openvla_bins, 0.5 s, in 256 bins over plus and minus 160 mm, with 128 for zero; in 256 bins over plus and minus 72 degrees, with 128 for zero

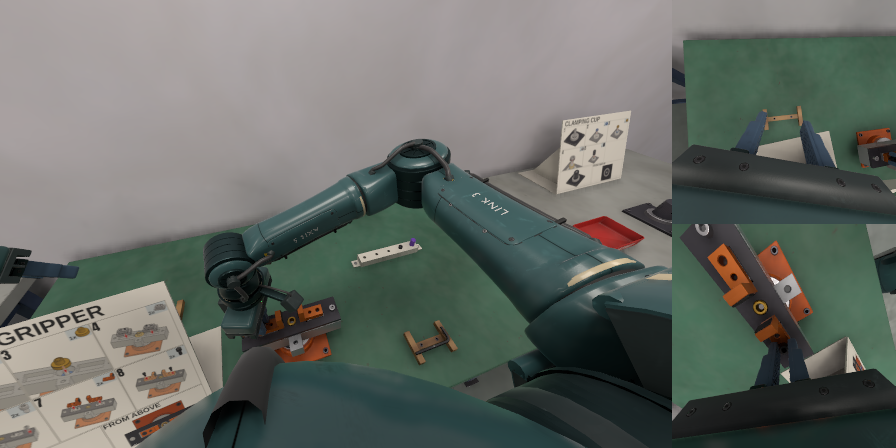R -151 202 453, -2 73 68, -1 68 -73, 13. L -488 82 383, 1 30 95, 100 0 -1, 48. Base. Head -17 43. Camera 1425, 0 -73 -68

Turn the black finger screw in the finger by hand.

128 128 128 126 205 199 0 128 128 128 128 128 128 110 128 128 128 128 128
